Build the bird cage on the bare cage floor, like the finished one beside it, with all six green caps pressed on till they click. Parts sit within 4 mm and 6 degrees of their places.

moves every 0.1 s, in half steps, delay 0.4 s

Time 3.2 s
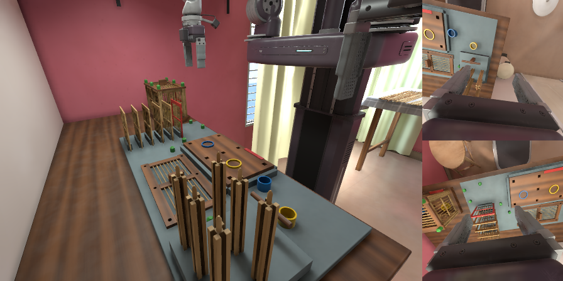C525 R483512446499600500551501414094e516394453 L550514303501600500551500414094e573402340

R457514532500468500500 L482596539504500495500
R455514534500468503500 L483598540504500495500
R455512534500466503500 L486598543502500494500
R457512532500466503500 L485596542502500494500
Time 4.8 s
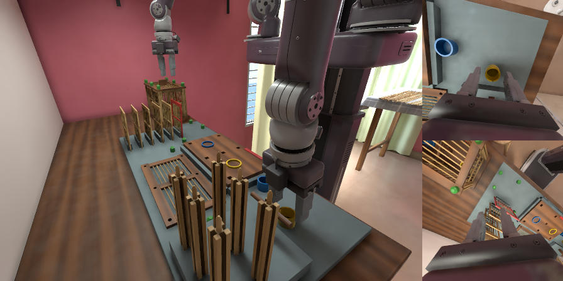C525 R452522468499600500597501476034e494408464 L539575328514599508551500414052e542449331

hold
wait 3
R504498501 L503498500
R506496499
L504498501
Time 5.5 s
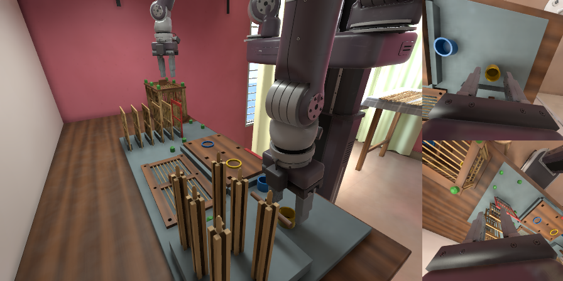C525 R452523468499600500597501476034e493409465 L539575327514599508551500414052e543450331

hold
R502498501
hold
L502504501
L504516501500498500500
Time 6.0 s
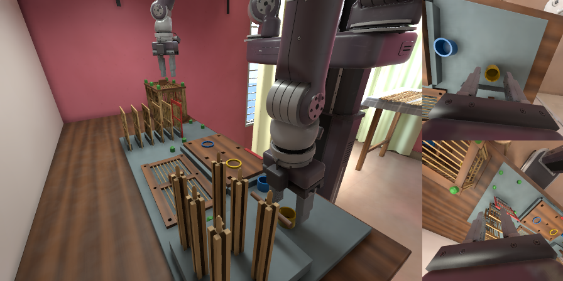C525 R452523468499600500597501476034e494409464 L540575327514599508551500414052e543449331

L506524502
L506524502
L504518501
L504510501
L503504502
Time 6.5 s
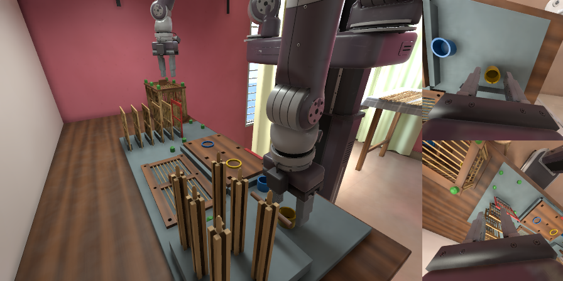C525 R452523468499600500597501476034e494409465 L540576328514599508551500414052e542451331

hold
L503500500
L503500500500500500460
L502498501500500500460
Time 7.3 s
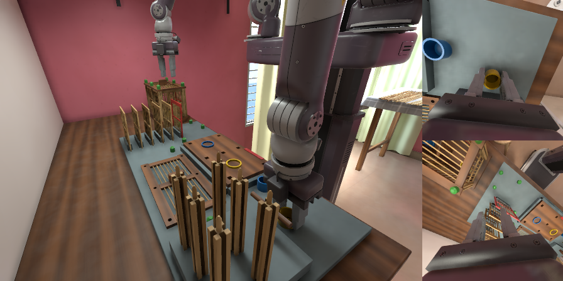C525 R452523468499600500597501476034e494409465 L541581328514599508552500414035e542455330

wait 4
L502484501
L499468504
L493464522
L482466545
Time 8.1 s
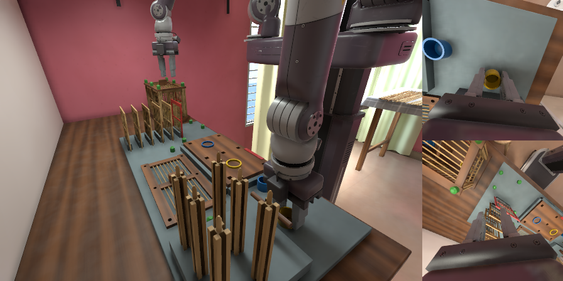C525 R452523468499600500597501476034e494409465 L541581328514599508552500414035e542455330

L468468569
L457470586
L454474596
L454480599
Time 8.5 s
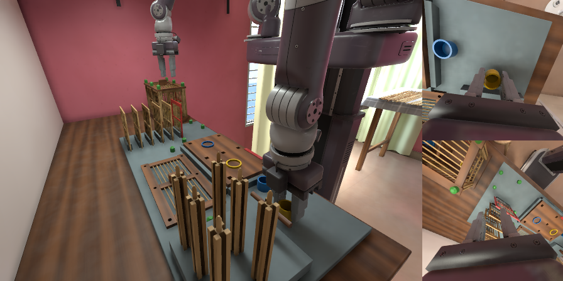C525 R452523468499600500597501476034e494409465 L540576330514599508552499414035e542450333

L453484598
L453486595
L456490590
L463494578
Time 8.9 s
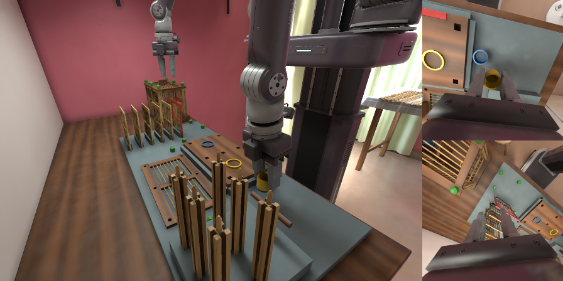C525 R452523468499600500597501476034e494409464 L532570344515599507552498414035e534444348

L476504553
L489516524
L497516508
L500510500
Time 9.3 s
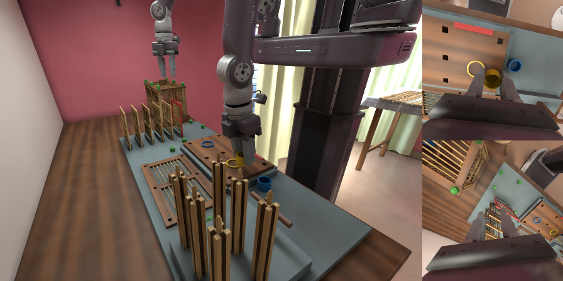C525 R452523468499600500597501476034e494409464 L521567368515599507552498414035e528442365

hold
hold
L503500500
L503500500
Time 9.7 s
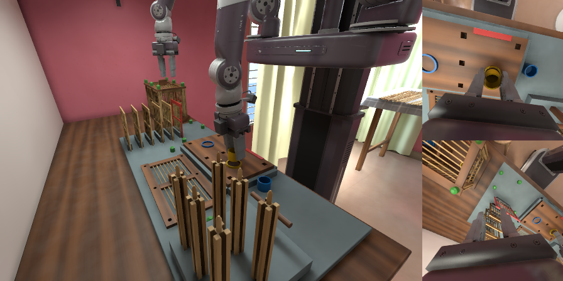C525 R452523468499600500597501476034e494409464 L518569375515599508552499414035e526445371

hold
hold
L504504498
L504508498502502501500
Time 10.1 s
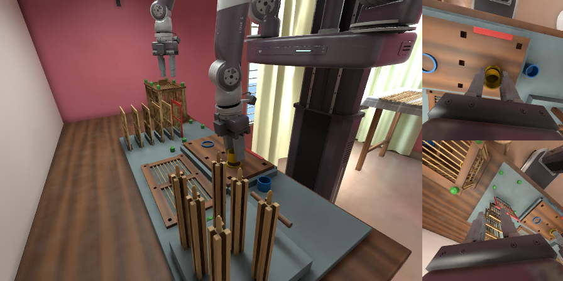C525 R452523468499600500597501476034e494409465 L517570375515599508552499414035e526445371

L504514498
L503518500
L503512500500500500500
L503504500
hold
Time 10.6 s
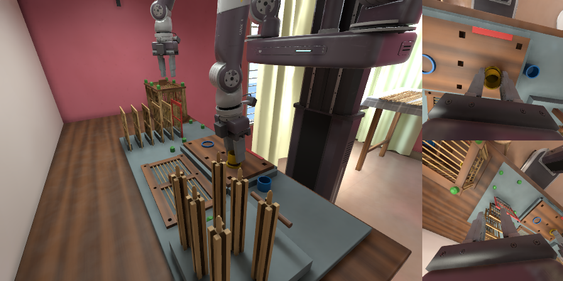C525 R452523468499600500597501476034e494409464 L518571375514599508551500414035e526446371

hold
L503500500500500500517
hold
hold
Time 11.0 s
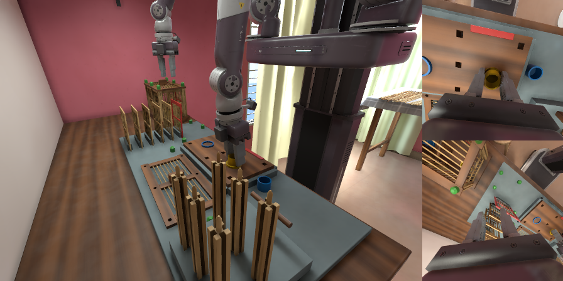C525 R452523468499600500597501476034e494409464 L518573375515599508551499414035e525449371

hold
L501490498
L498476496
L497466495502502501500
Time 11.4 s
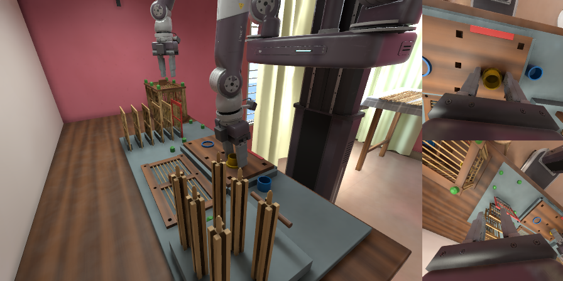C525 R452523468499600500597501476034e494409464 L518574375515599508551499414052e525449371

L501462493503508502500
L506470487503518502500
L508486481503528505500
L510496477504532508500
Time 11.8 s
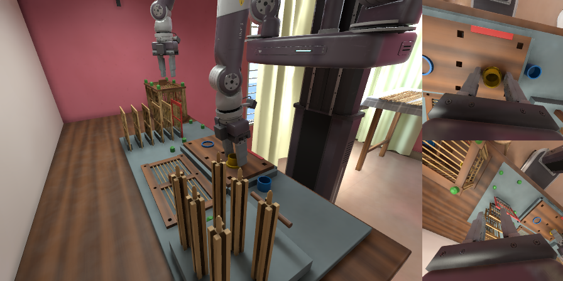C525 R452523468499600500597501476034e494409464 L517571374515599508551499414052e526447371

L511500476505534509500
L513500477505536509500
L515502478504534508500
L513502480504534508500
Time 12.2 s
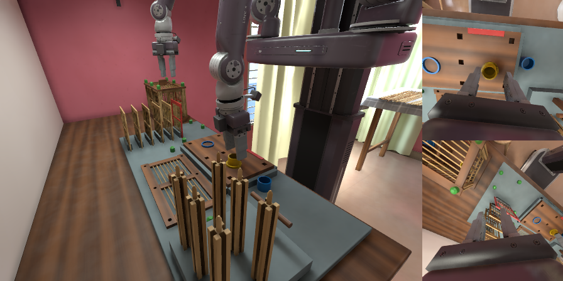C525 R452523468499600500597501476034e494409464 L517566372513599509542502409052e528441368

L513502480504536508500
L513502480503534510500
L515502481503534510500
L518504481501536508500
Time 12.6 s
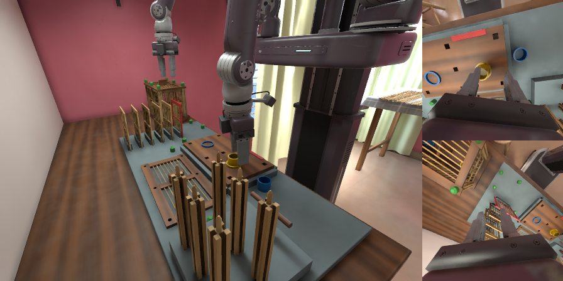C525 R452523468499600500597501476034e494409464 L520566367509599510517508402052e531441364

L518506484501536508500
L518506484501534508500
L518506484501534508500
L518506484501534508500
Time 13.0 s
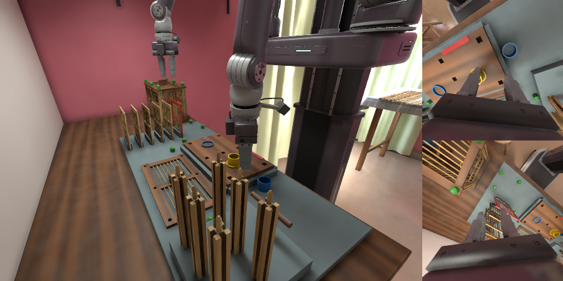C525 R452523468499600500597501476034e494409465 L522567363505599511487512402052e536442360

L520506485500536510500
L521508486500536510500
L521508486501534508500
L521506486500534510500
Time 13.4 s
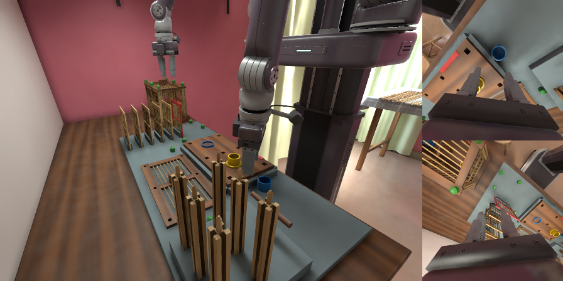C525 R452523468499600500597501476034e494409465 L526568359502599512461511409052e541444358

L522506489500534510500
L523508490500534510500e525510494
L522506489498532509500e517506491
Re501500498 L517506491499526507500e517506495
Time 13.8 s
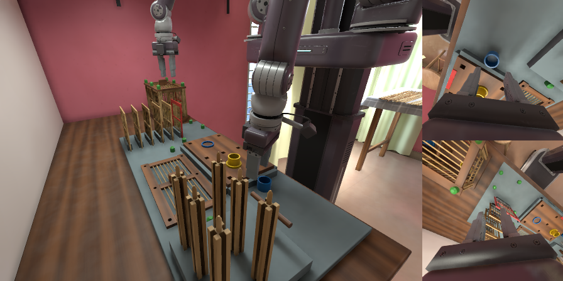C525 R452523468499600500597501476034e494409465 L530570356498599513437509423052e549446356

L514506496499518504500e512506497
L510506497498510503500e504504498
L504508498499504502500
L503506500
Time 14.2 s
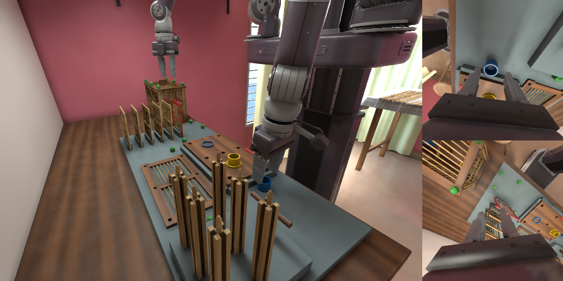C525 R452523468499600500597501476034e494409464 L534572354494599514419503441052e555448355

hold
hold
Le492500497
hold
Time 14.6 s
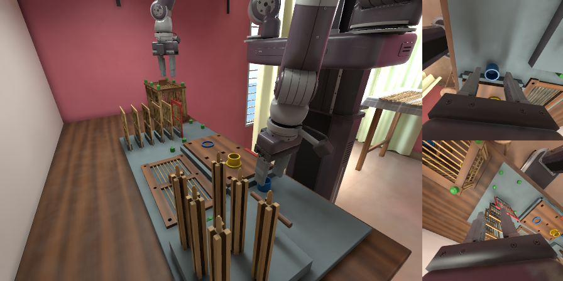C525 R452523468499600500597501476034e494409464 L536574353493599514414501449052e557450354

hold
hold
hold
L502512504e492510497
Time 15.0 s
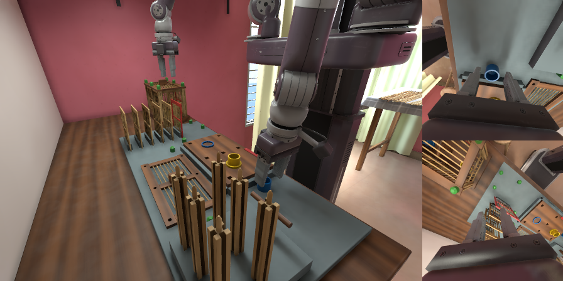C525 R452523468499600500597501476034e494409464 L536574353493599514414501449052e556450354

Re503500500 L501524506e490522497
Re500498500 L499526504e491524498
L500522503e494520498
Re500500500 L502516501e497516498
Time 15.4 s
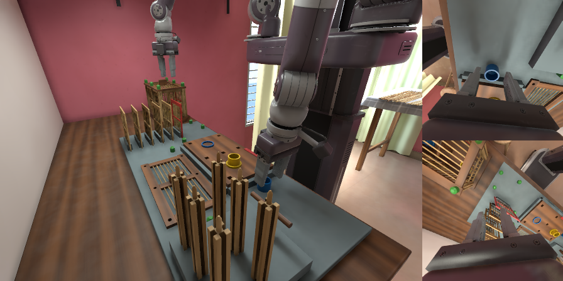C525 R452523468499600500597501476034e493409464 L536574353493599514414501449052e556450354

L500508500e497508498
Le497502498
hold
hold
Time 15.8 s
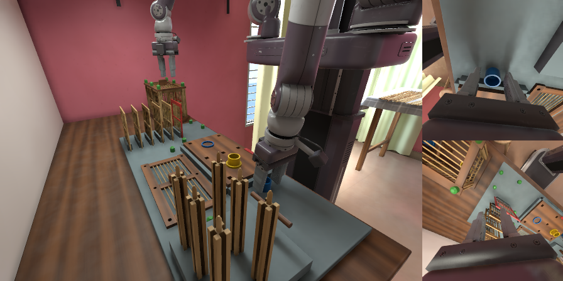C525 R452523468499600500597501476034e494409464 L536580354493599514414501449052e554455353

L502500501502500501460
L503500500502500501460
L503498500500500500465
hold
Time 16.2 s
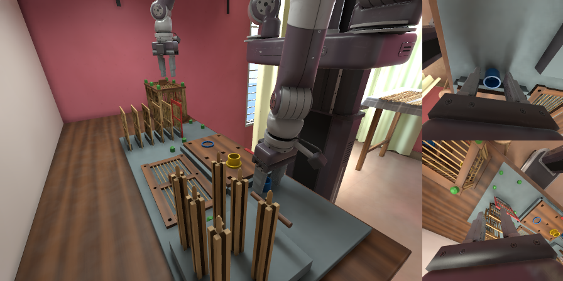C525 R452523468499600500597501476034e494409464 L535581354493599514414501449052e553456353

hold
hold
L503486500
L500470503
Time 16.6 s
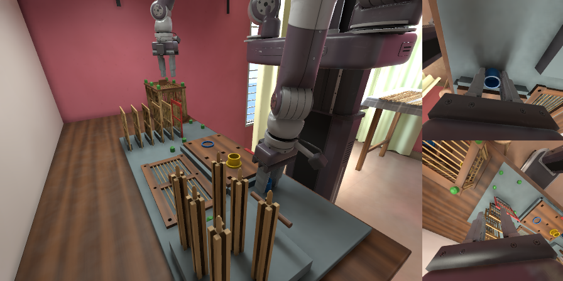C525 R452523468499600500597501476034e494409464 L535581354493599514414501449035e553456353

L492452514
L482442526
L471438543
L458438559
L451452571
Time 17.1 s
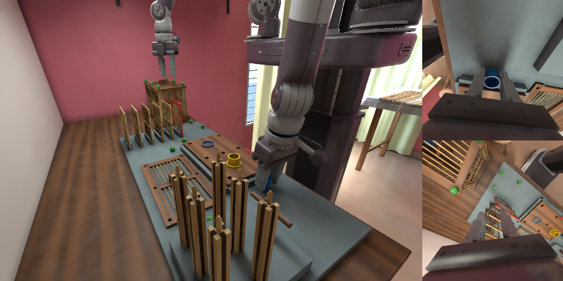C525 R452523468499600500597501476034e494409464 L535578354493599514414501449035e554453354

L446468577
L442486579
Re500498500 L441502581e448506556
L440510582e450516557
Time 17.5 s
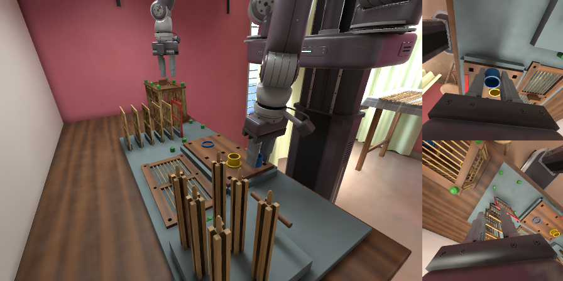C525 R452523468499600500597501476034e494409464 L529565363493599513414500448035e550441361

Re496500499 L441512581e454518558
Re498502499 L441512584e453520560
Re500504500 L443514582e456522559
Re500504500 L448514571e463522550
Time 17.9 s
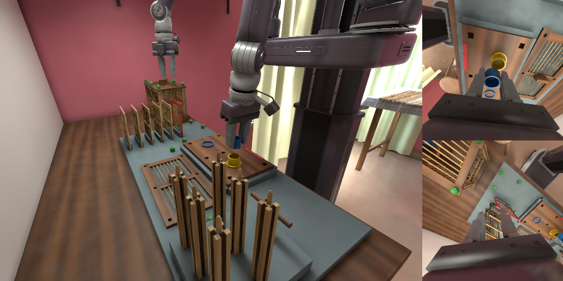C525 R452523468499600500597501476034e494409464 L516561380493599513414501449035e539437373

Re500504500 L460514557e472522539
L475518534e485524522
L490522513e493526509
L499518504e496520502
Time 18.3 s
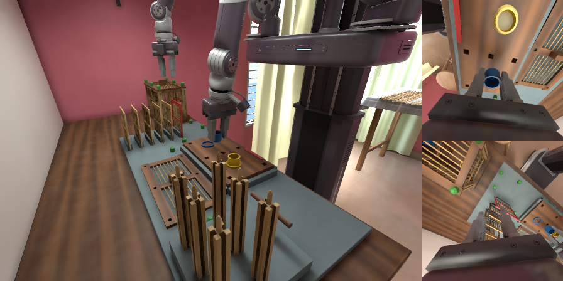C525 R452523468499600500597501476034e493409464 L503565397493599513414501449035e529441386

L502510501e496512499
hold
hold
hold
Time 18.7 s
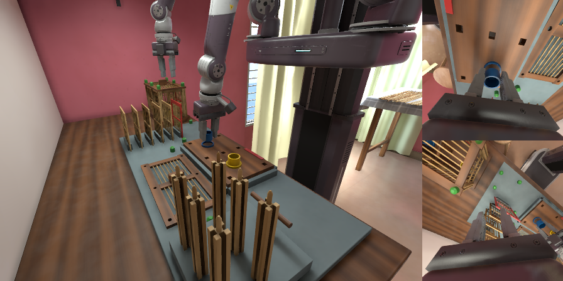C525 R452523468499600500597501476034e494409464 L497568405493599513414501449035e525446392

hold
hold
hold
hold
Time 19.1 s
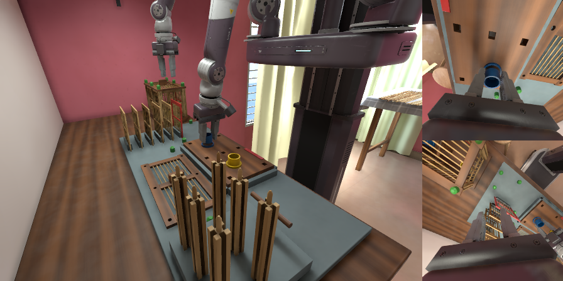C525 R452523468499600500597501476034e494409464 L497570406493599514414501449035e524448392

hold
L504498498
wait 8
L503504500502500501500
L503510500
L503514500
L503516500
L503510500
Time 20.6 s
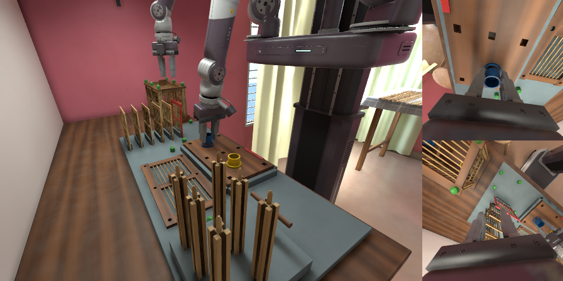C525 R452523468499600500597501476034e494409464 L497570405493599514414501449035e524448392

hold
hold
L503500500500502500517
hold
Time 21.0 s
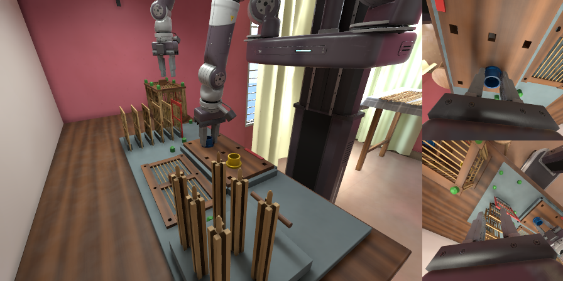C525 R452523468499600500597501476034e494409464 L497574405492599514414501449035e524451392

hold
hold
L504490498
L505478497
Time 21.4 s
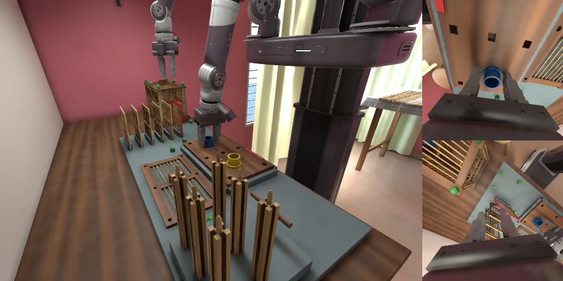C525 R452523468499600500597501476034e494409464 L497574405493599514414501449052e524451392

L503464492
L506452487
L506448469498500499480
L509456441
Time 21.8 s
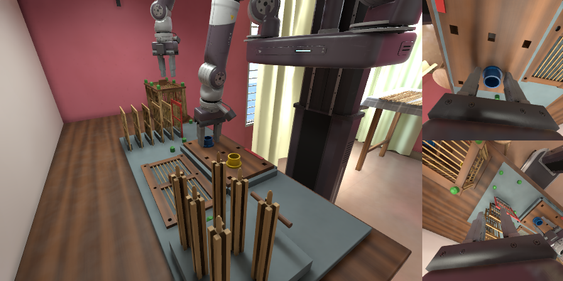C525 R452523468499600500597501476034e494409464 L497573405493599514414501449052e524451392

L511462419497500498500
L511464406494500498500
L510464403494500498500
L511464402495500496500
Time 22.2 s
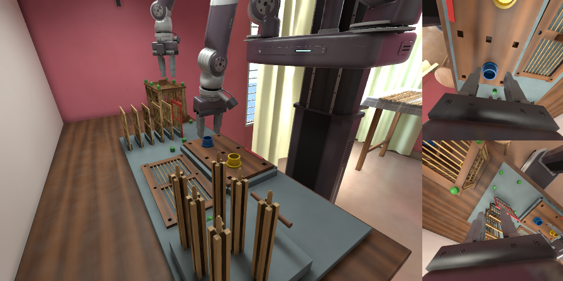C525 R452523468499600500597501476034e494409464 L498563400493599514414501449038e526441389

L513464403494500495500
L511464402492498497500
L511464402494498498500
L511462402494500498500
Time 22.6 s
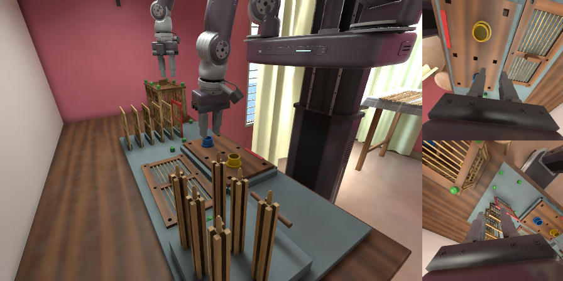C525 R452523468499600500597501476034e494409464 L499555380494599511414501449032e528433376

L511464402494500495500
L510464401494500495500
L510462401494500498500
L509462402494500498500
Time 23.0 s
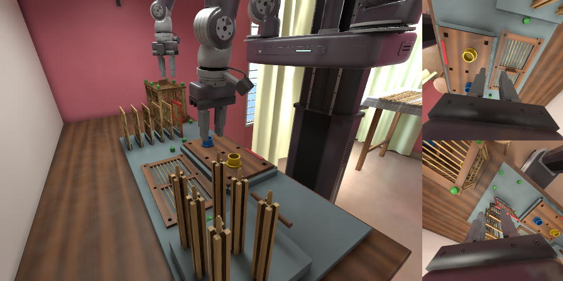C525 R452523468499600500597501476034e494409464 L501547360496600508414500449032e531427363

L509466405494500498500
L508470409494500498500
L507476427495500496500
L506486451
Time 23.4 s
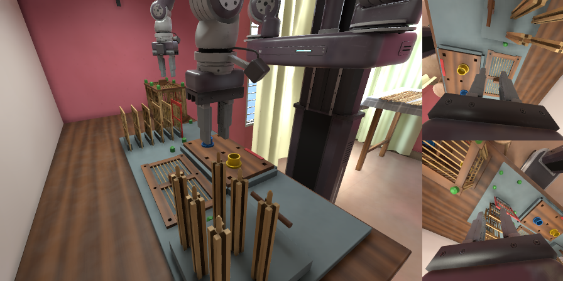C525 R452523468499600500597501476034e494409465 L502540341498600505414501449032e537423352

L506498474
L502504488497500500500
L501504498
hold
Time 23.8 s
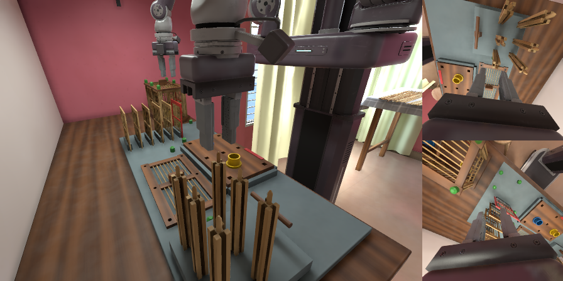C525 R452523468499600500597501476034e494409465 L503533322500600502414501449032e541422344

hold
hold
hold
hold
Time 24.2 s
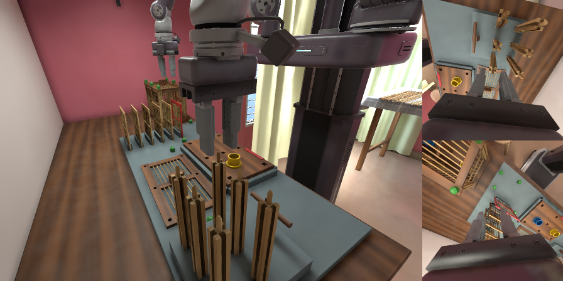C525 R452523468499600500597501476034e494409465 L503534319500600501414501449032e541423342

L503510500500502500500
L503524500498502499500
L501540498
L501546498
L503540500
L503526500
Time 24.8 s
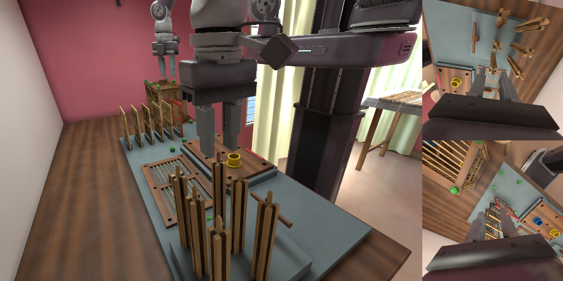C525 R452523468499600500597501476034e494409465 L503536319500600500414501450032e541423342

L503514500
L504506501
L503502500
hold
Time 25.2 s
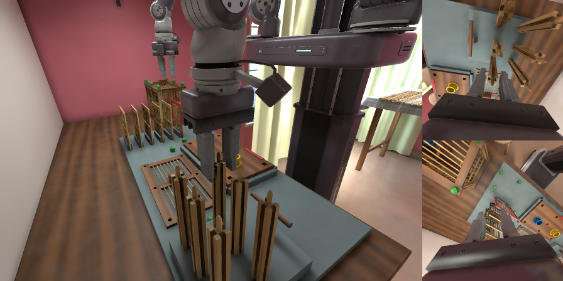C525 R452523468499600500597501476034e494409465 L503545319501600500414501450032e538430340

hold
L502498501500500500468
hold
hold
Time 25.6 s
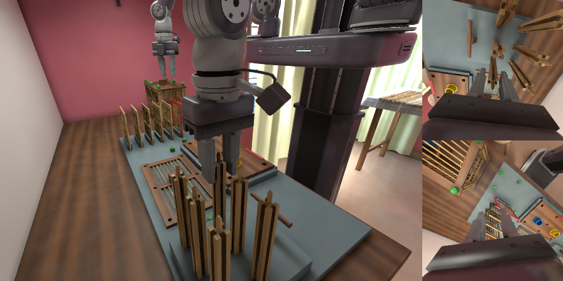C525 R452523468499600500597501476034e494409465 L503546319501600500414501450032e537432340

L503498500
hold
hold
L503484500
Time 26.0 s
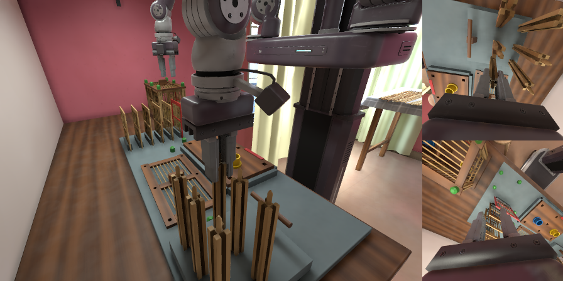C525 R452523468499600500597501476034e494409465 L503546319501600500414501450018e537432340

L503466500
L503452502
L502446507
L502458532503500500500
L503472561506500499500
L504482585507500498500
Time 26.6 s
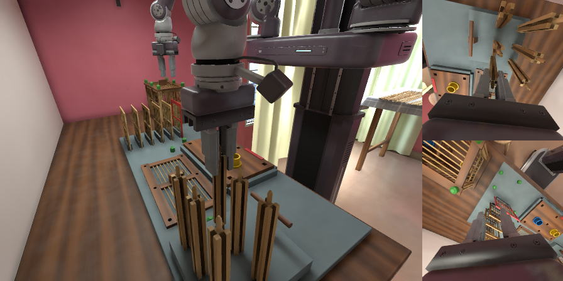C525 R452523468499600500597501476034e494409465 L503542319501600500414501450018e538429341

L503484602508500496500
L503486609510500497500
L504486611510500497500
L504488611510500497500
